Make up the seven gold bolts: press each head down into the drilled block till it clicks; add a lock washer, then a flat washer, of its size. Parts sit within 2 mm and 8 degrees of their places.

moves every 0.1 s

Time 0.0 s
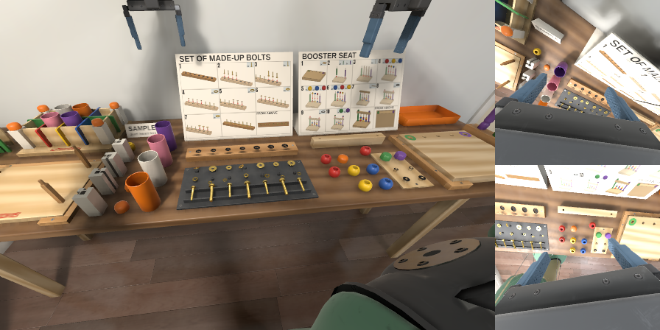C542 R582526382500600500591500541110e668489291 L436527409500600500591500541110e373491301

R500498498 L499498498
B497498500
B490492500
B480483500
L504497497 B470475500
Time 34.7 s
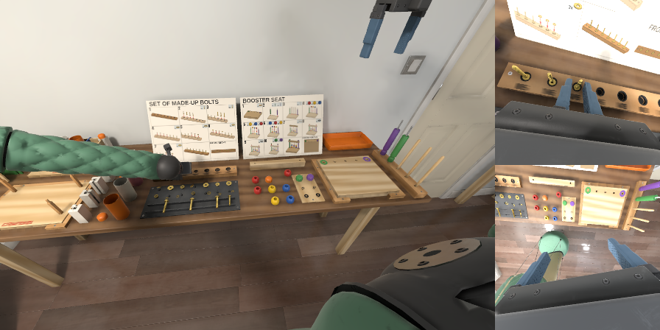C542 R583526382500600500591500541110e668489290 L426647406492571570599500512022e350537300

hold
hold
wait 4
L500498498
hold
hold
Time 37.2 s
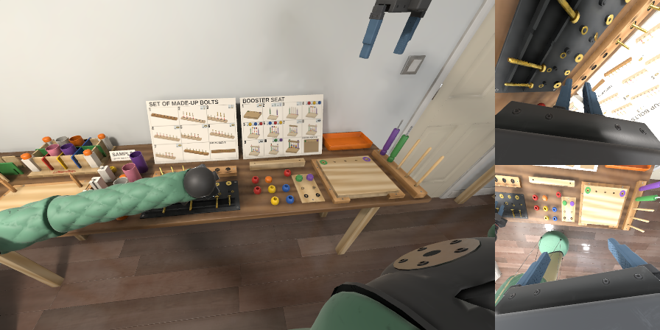C542 R582526382500600500591500541110e668490291 L464636377492571570441440554022e352601292

L533510480505462462500
L530510482504465465500e538564490
L528510483504467468500e529533502
L523511486503472473500e516503512
L518512489503479480500e507488516
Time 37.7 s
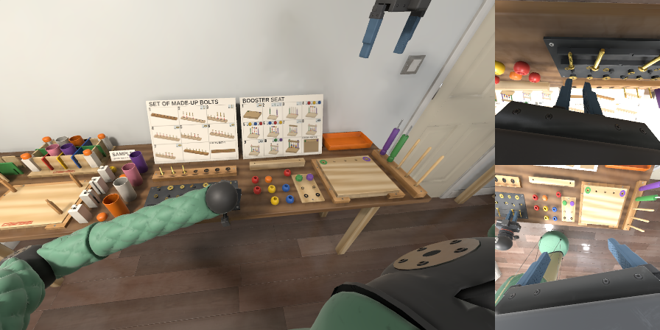C542 R582526382500600500591500541110e668489291 L479641369492571570401489499022e366624290

L509511493502488488500e503488511
L504505496e502494506
Le501498503
hold
L500498499500500500500
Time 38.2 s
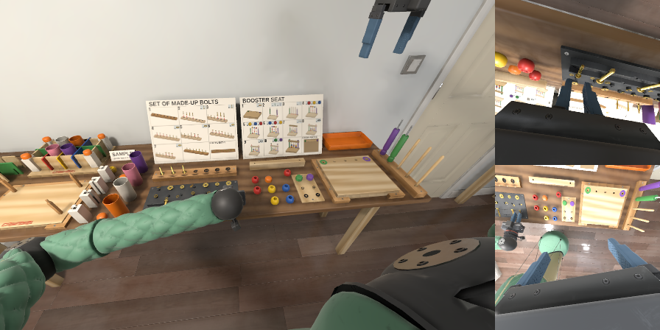C542 R582526382500600500591500541110e668489291 L482644367492570571401500488022e367621293

hold
L500500499
L499507499e499494503
L499513499e497488506
L499514499e497488506
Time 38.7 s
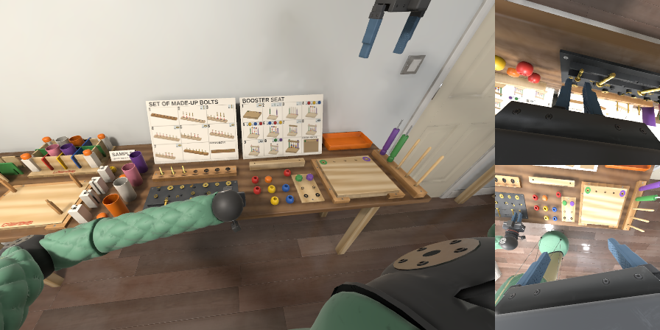C542 R582526382500600500591500541110e668489291 L482647367491570571401500488022e366619294

L500512498e499492505
L500506498e500494504
L500503498e501496503
hold
hold
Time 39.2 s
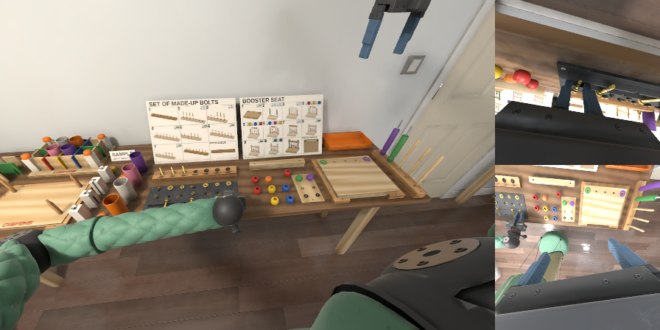C542 R582526382500600500591500541110e668489291 L482652367491570571401500488022e365616295

L499498499500500500478
hold
hold
hold
hold
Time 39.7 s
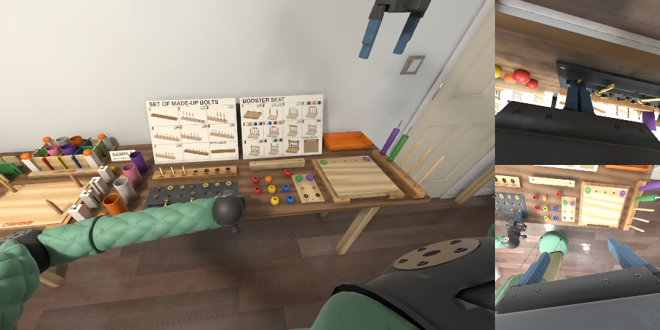C542 R582526382500600500591500541110e668489291 L482651367491570571401500488003e365616295

hold
hold
L500489499500501501500
L498478501499504504500
L490472508498515515500
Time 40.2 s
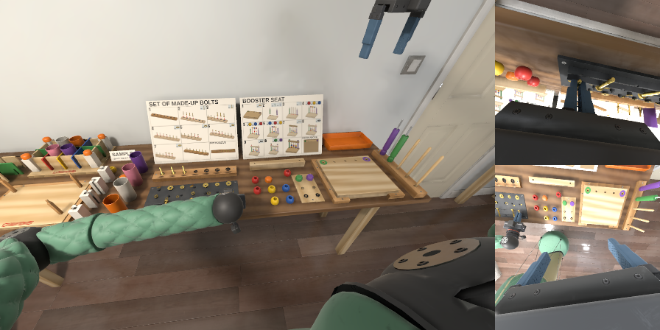C542 R582526382500600500591500541110e668489291 L481648368491571570401497490004e365613297

L481473515497528527500e482432521
L476478520496535534500
L474482521495537536500
L475485520495537537500
L474486520496538538500e495424510
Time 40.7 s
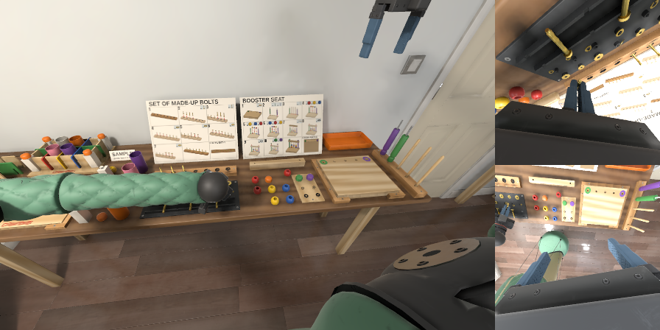C542 R582526382500600500591500541110e668489290 L470637377492571570430445546004e356575305

L475490520496537537500e499426508
L475491520495537537500
L475495520495537537500
L475498520495538537500e513438505
L475502520496537537500e519442507
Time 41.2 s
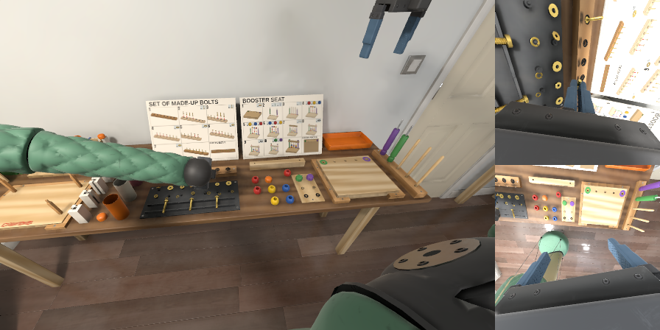C542 R582526382500600500591500541110e668489290 L457635389492571570519432571004e357539307

L475504520496537537500e526446509
L475505521496538538500e531446510
L475507520495537537500e538452512
L474508521495538538500e543454513
L476510521496535536500e546463515
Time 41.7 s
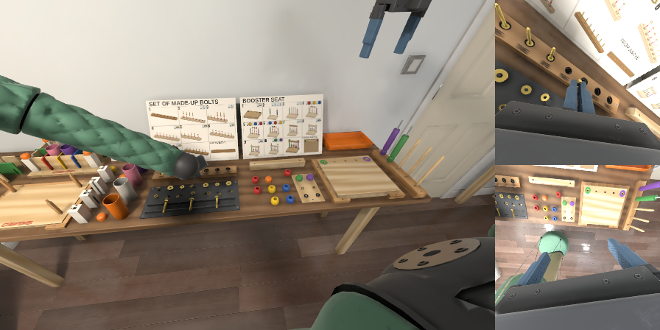C542 R582526382500600500591500541110e668489290 L444639400492571570591476534005e372512311

L483511519497524524500e529489513
L490512517498513513500e509512510
L494509509e500517507
L497502502501501501500e501510505
Le503505504
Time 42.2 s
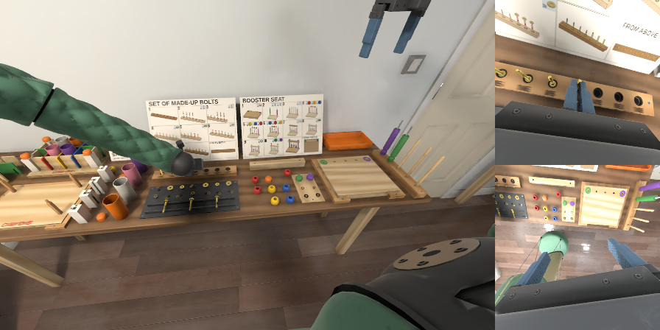C542 R582526382500600500591500541110e668489290 L438644407492571570599500512005e378511314

hold
hold
hold
L500499499
hold
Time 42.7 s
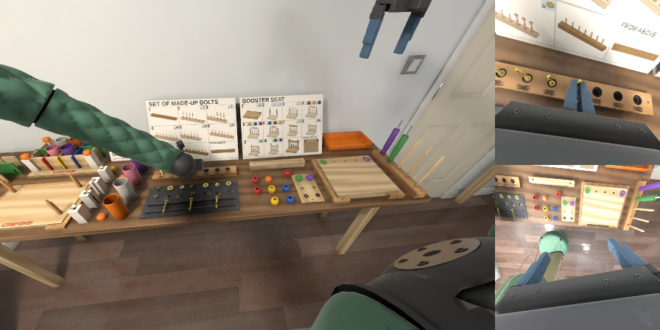C542 R582526382500600500591500541110e668489290 L439644407492571570599500512005e377511314

hold
L500498499
hold
hold
L499501499e499510503
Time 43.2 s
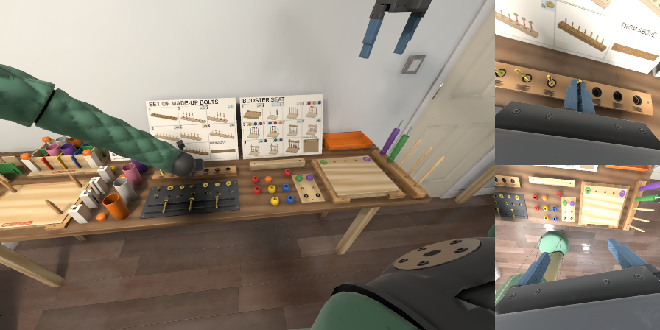C542 R582526382500600500591500541110e668489290 L439644407492571570599500512005e378511314

L499504499e495516503
L499505499e492519502
L500504499500500500500e493519502
L500506498e493520502
L500506498e493521502
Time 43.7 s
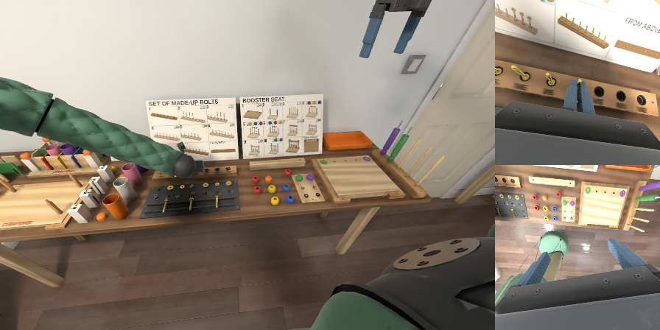C542 R582526382500600500591500541110e668489290 L439646407491571570599500512005e373518313

L500507498e493521502
L500509498e494521502
L500509499e500514504
Le502510504
L500505499e501509503
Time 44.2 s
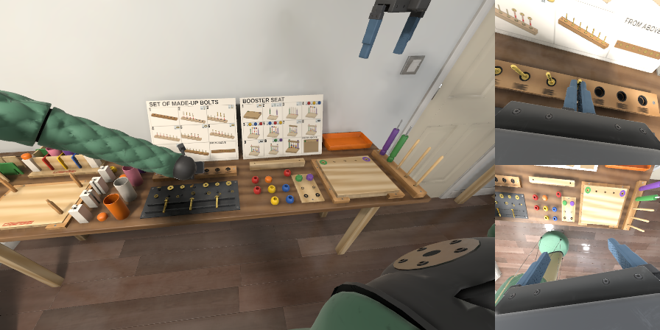C542 R582526382500600500591500541110e668489291 L439647408491569571599500512005e368524313

L500502499e496510500
L500499498e495509499
L500497498e495509499
Le499506501
hold
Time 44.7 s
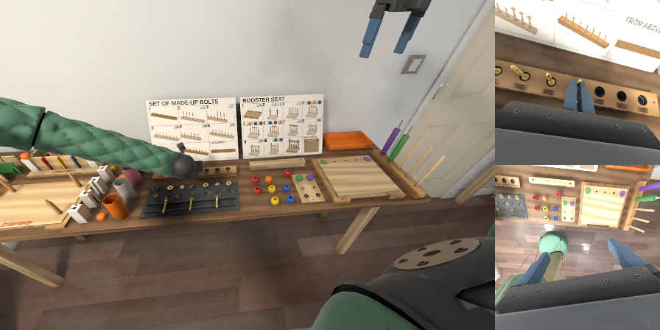C542 R582526382500600500591500541110e668489290 L439647407491571570599500512005e365527310

hold
hold
L500497498500500500517e500508502
L500498498e496512500
Le498510501
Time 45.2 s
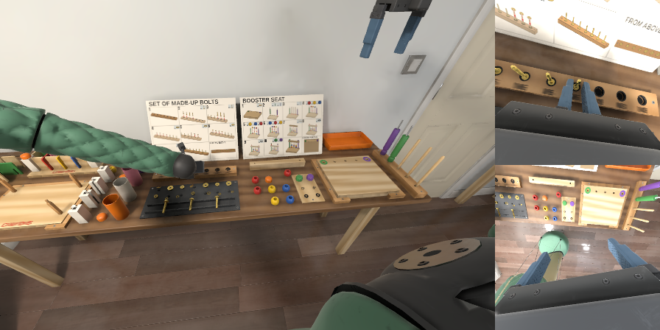C542 R582526382500600500591500541110e668489290 L439646407491571570599500512022e363528310

hold
hold
hold
L500499499
hold
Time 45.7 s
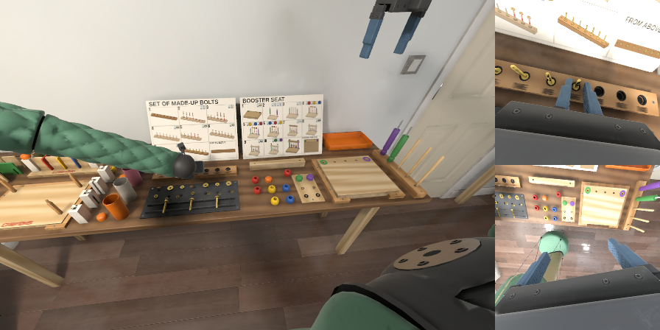C542 R582526382500600500591500541110e668489290 L439647407491571570599500512022e363529310

hold
L500493490e494508497
L501486480500498498500e482515489
L497482471501489488500e469523479
L493481468503477477500e464530474
L490484470504469469500e463540471
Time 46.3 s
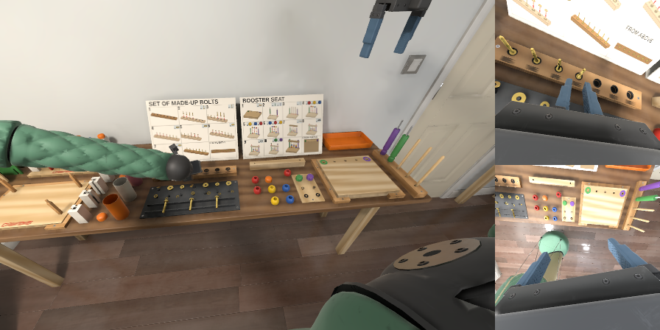C542 R582526382500600500591500541110e668489290 L439641399492571570597489522022e351536301

L489487473504464465500e465548470
L487490477504463463500e468551469
L487490477505462462500e471550467
L487493476505462462500
L488495475505461462500
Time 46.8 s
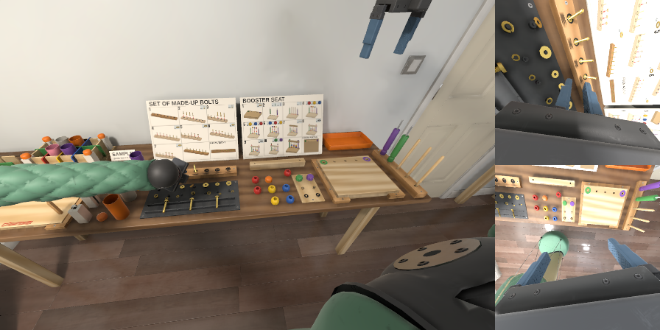C542 R583526382500600500591500541110e668490290 L433635385492571570531435570022e334560283

L488497476505462463500
L488500476505463463500e487547468
L487503477504463463500e490545468
L487505477504462463500e493547467
L488508476505462463500e495548465
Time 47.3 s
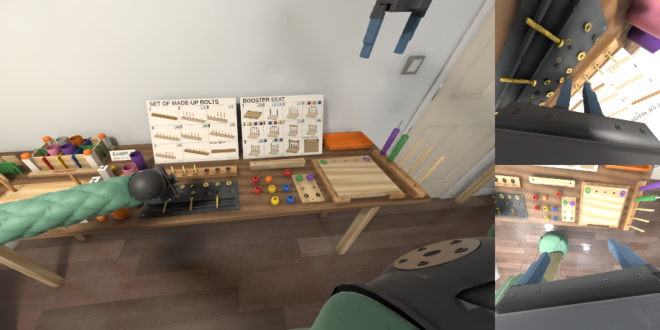C542 R583526382500600500591500541110e669490291 L427635374492571570448437558022e327585265

L488510476505463463500e497546464
L488511476505463463500e499544464
L488511477504464465500e501539466
L490513481504471471500e501526473
L493514488503480481500e500517482
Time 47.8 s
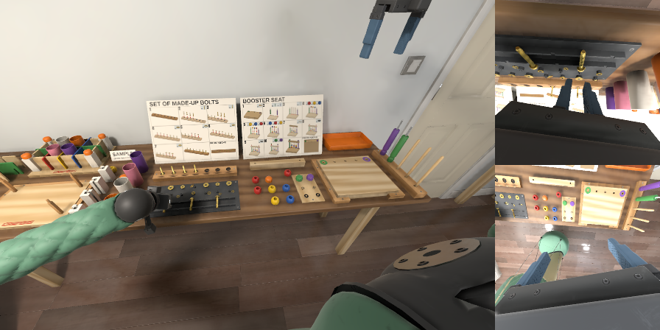C542 R583526383500600500591500541110e669490291 L421642362492571570400492497022e326605246

L497509494501490491500
L499503497500497497500
hold
hold
L500506499
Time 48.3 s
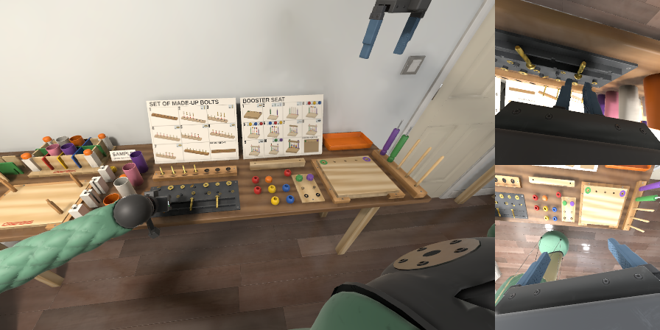C542 R583526383500600500591500541110e668490291 L420644360492571570401500488022e326607243

L499513499
L499516498
L499512499
L500507499
L500503499
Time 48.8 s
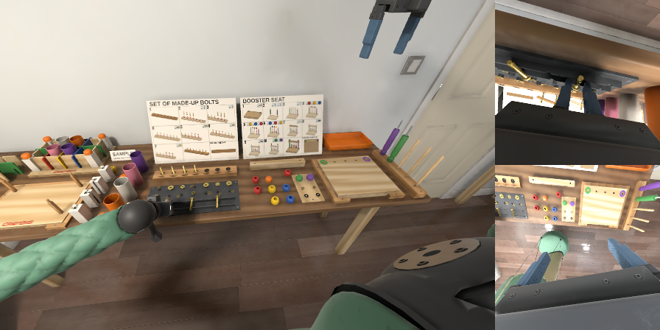C542 R583526383500600500591500541110e669490291 L420651360491571570401500488022e327610242

hold
hold
L500499498501500500478
hold
hold
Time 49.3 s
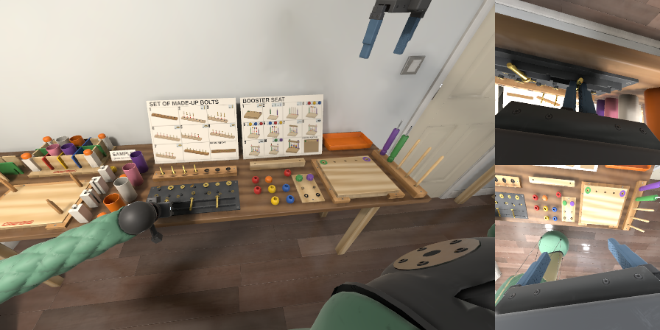C542 R583526383500600500591500541110e669490291 L420651360491570570401500488007e327611242

hold
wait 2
L500488500500501501500
L502477502499504504500e498486513
L508471510498515515500e498473528
L514474519497527527500e501464542
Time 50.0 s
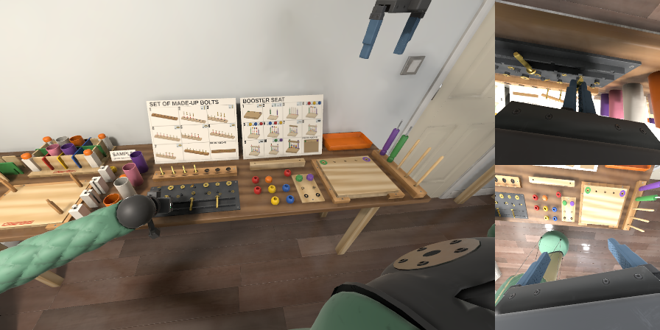C542 R583526383500600500591500541110e669490291 L422644362491570570401490497006e326605247

L517479525496535534500e504459548
L519482526495538537500e507455550
L519485525496538538500e510454548
L519486525496538538500e513452547
L519489525496538538500e516451546
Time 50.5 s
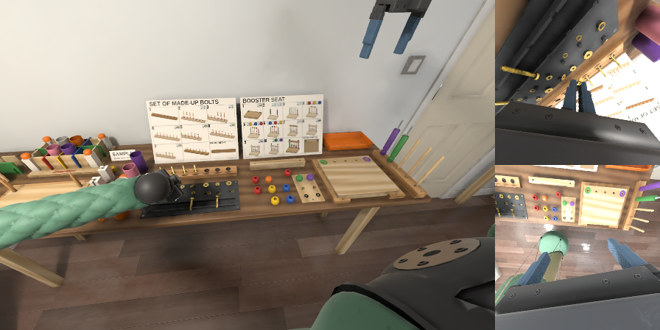C542 R583526382500600500591500541110e668490291 L431636376491570571445438555006e330582271

L519491525495538537500e519451544
L519495525495538537500e523451543
L519497526495538538500e527450543
L518502524496537537500e532451542
L519504525496538537500e535451540
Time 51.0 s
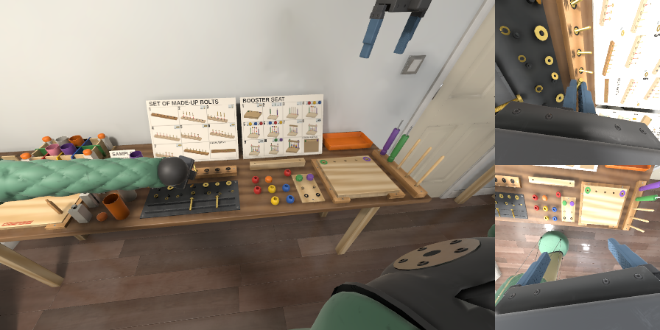C542 R583526382500600500591500541110e668490291 L441635389491571570536437568006e341556292

L519505525496538537500e541451540
L519507525495537537500e546452539
L519507526496537537500e551453538
L517510525496535535500e553461535
L511511523497525525500e543477527
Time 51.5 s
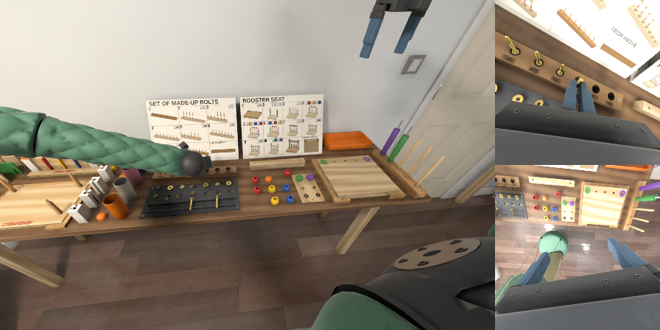C542 R582526382500600500591500541110e668489290 L450640404492571570596488523006e364531311

L505511518498513513500e528494518
L500508509e514504510
hold
hold
hold
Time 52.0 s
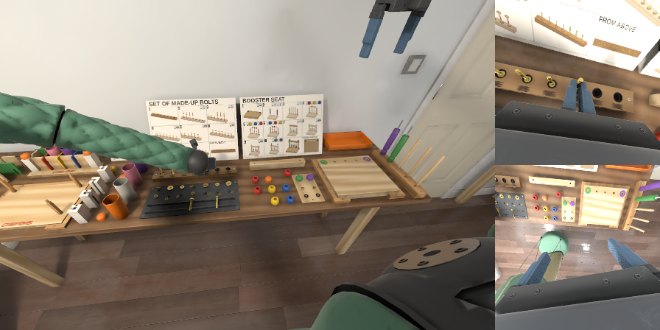C542 R582526382500600500591500541110e668489290 L451644409492571570599500512006e370529315

L500501498
L500504498
L499505499
L499505499
L499505498
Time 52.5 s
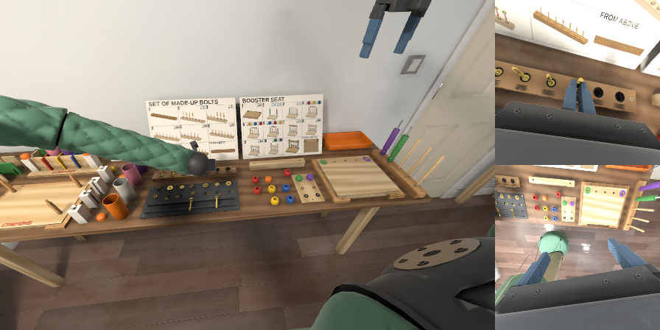C542 R582526382500600500591500541110e668489290 L451646409491571570599500512006e370531315

L499505498
L499507498
L499509498
L499510498
L500508498
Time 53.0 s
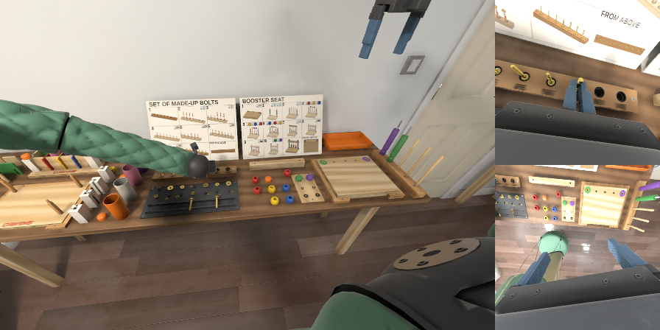C542 R582526382500600500591500541110e668489291 L451647409491570571599499513006e369533316

L500505498
L500502498
L500499498
L500497498
hold
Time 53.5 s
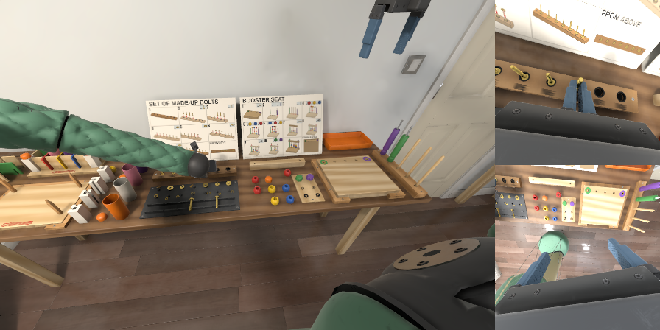C542 R582526382500600500591500541110e668489290 L451647409492571570599499513006e370532315

L500496498
hold
L500496498500501501500
hold
L500497498500500500516
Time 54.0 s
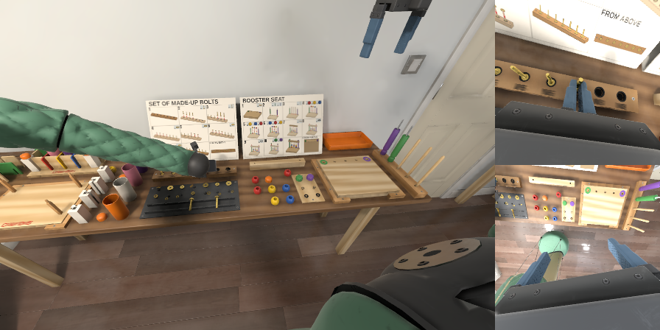C542 R582526382500600500591500541110e668489290 L451647409492571570599500512006e370532315

hold
L500498498
hold
hold
hold
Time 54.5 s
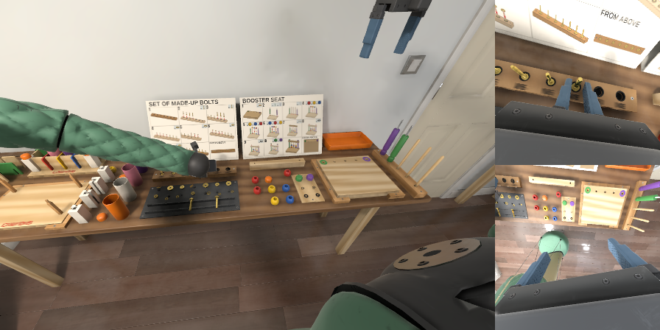C542 R582526382500600500591500541110e668489290 L451646409492571570599500512022e370532315

hold
hold
hold
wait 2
L500492490
L500486480500498499500
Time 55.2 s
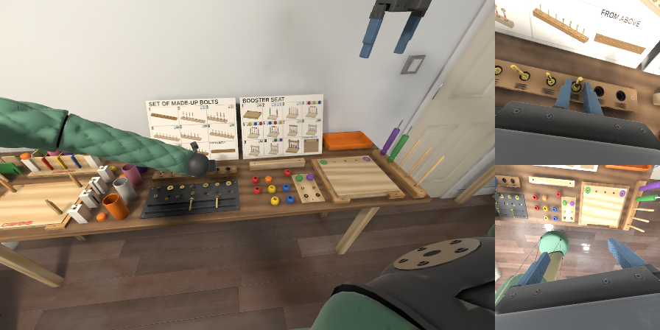C542 R582526382500600500591500541110e668489290 L451646407492571570599500512022e369531315

L500481472502489489500
L499481468503477477500e470523483
L496485470503469469500e464538479
L495487474504464464500e465547478
L494491477504463463500
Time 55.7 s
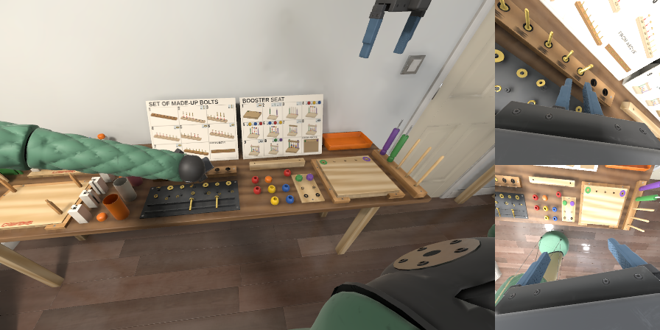C542 R582526382500600500591500541110e668489291 L451638394492571570578461549022e354543305

L495491477504462463500
L495493477505462463500
L495494477505462463500e481557476
L494498477505463463500e485557475
L495501477505463463500e488559474
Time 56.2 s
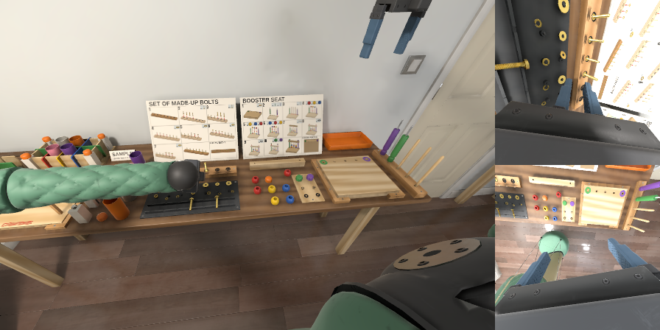C542 R583526382500600500591500541110e668490290 L448634382491571570494430571022e341571291

L495504477505462462500e492560473
L495506477505462463500
L495508476505462462500
L495510476504462462500
L495511476504462462500e504559467
